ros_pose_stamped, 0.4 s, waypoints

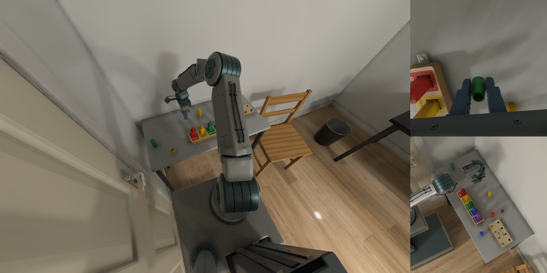R 628 43 95, -9 0 -100, 100 -1 -9, 21. Base. Head -19 55. Camera -9 127 774, 54 -18 -82, -32 -95 0
pose: {position: {x: 0.6276, y: 0.0435, z: 0.0954}, orientation: {x: -0.710, y: -0.703, z: 0.030, w: 0.030}}
gripper: {position: 0.0208}
base: {forward: 0.0000, left: 0.0000, turn_left: 0.000}
head: {pan: -0.330, tilt: 0.966}

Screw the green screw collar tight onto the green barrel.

pose: {position: {x: 0.5811, y: -0.0106, z: 0.1207}, orientation: {x: -0.358, y: -0.932, z: 0.058, w: 0.025}}
gripper: {position: 0.0170}
